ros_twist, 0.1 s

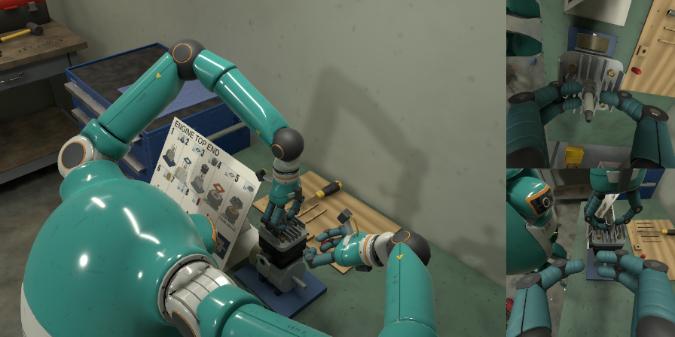R 319 -217 288, -7 83 -56, 100 7 -1, 16, tips 0 -17 129, 12 16 130, -12 16 131. L 364 -80 230, 2 0 -100, 99 13 2, 23, tips 0 21 130, 12 -19 130, -12 -20 131. Base. Camera -235 -659 1017, 52 61 -60, 76 -65 0

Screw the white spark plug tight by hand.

right_twist: {linear: {x: 0.000, y: 0.000, z: 0.000}, angular: {x: 0.00, y: 0.00, z: 0.00}}
right_gripper: {position: 0.016}
right_thumb: {thumb_x: 0.000, thumb_y: 0.000, thumb_z: 0.000}
right_index: {index_x: 0.000, index_y: 0.000, index_z: 0.000}
right_middle: {middle_x: 0.000, middle_y: 0.000, middle_z: 0.000}
left_twist: {linear: {x: 0.002, y: -0.005, z: -0.005}, angular: {x: -0.03, y: -0.04, z: 2.08}}
left_gripper: {position: 0.014}
left_thumb: {thumb_x: 0.000, thumb_y: -0.010, thumb_z: 0.000}
left_index: {index_x: 0.000, index_y: 0.010, index_z: 0.000}
left_middle: {middle_x: 0.000, middle_y: 0.010, middle_z: 0.000}
cmd_vel: {linear: {x: 0.000, y: 0.000}, angular: {z: 0.00}}
